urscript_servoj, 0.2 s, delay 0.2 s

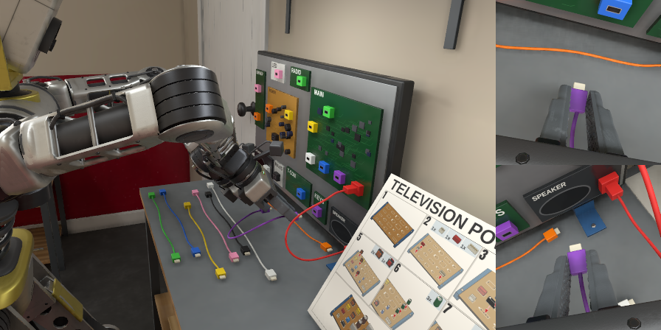R joints 114 29 -127 108 -127 66 -72, 552 -161 132, 68 -19 -71, -26 -96 0, 17. L joints 97 11 -119 92 -134 62 -78, 567 17 67, 70 0 -71, 0 -100 0, 17. Torso joints 387. Base. Camera 192 -853 524, 33 88 -35, 94 -35 1
servoj([1.9826, 0.5011, -2.2229, 1.8860, -2.2109, 1.1478, -1.2511]) # right
rq_move(216) # right
servoj([1.6888, 0.1930, -2.0726, 1.5971, -2.3386, 1.0862, -1.3617]) # left
rq_move(216) # left
set_torso([0.387])
set_base([0.000, 0.000, 0.0000])

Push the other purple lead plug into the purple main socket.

servoj([2.1141, 0.6876, -2.1281, 1.8089, -1.9927, 0.9668, -1.8093]) # right
rq_move(255) # right
servoj([1.6236, -0.0966, -2.0068, 1.1742, -2.2043, 1.0474, -1.5314]) # left
rq_move(255) # left
set_torso([0.389])
set_base([0.000, 0.000, -0.0004])
